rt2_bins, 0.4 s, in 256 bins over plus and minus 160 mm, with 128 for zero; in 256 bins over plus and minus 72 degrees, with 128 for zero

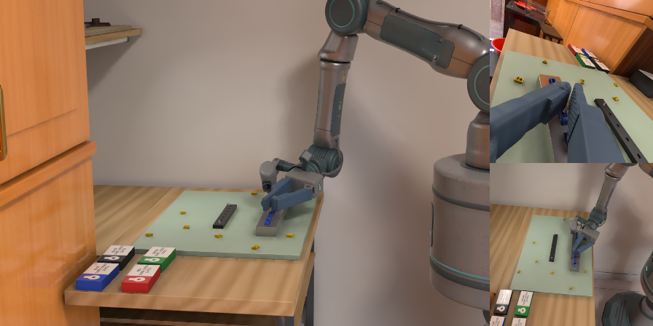R 522 106 65, 15 96 -23, 98 -13 13, 3. Base. Camera -243 1725 536, 44 -87 -21, -89 -45 -1

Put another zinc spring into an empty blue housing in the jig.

0 129 127 125 128 128 129 242 128 128 128
